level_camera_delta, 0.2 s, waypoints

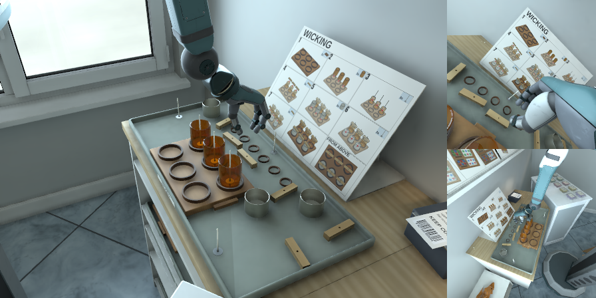R 55 513 801, 3 100 3, 91 -4 41, 24, tips 15 28 124, 21 66 125, 4 67 125. Camera 627, 0 58 81, 100 0 0

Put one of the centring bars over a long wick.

R502520506500500501496t500504499i500497499m500499500
